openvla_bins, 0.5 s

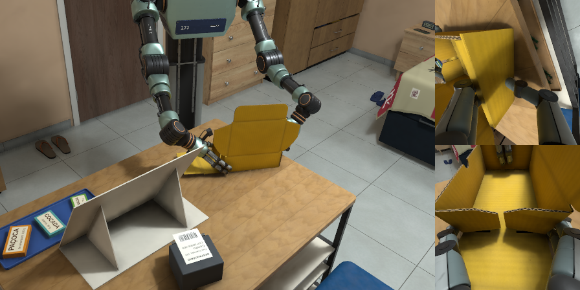R 8 50 1596, 70 40 59, 34 53 -77, 126, tips 0 -89 137, 12 77 144, -12 73 145. L 222 23 1667, -59 80 15, 75 47 46, 3, tips 0 5 138, 12 -16 145, -12 -15 146. Base. Camera 955, 7 -83 -56

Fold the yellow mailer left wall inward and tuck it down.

128 129 128 128 128 128 255 128 131 129 128 127 128 128 125 129 131 123 124 126 127 132 0 128 128 128 128 128 128 128 128 128 128 128 128
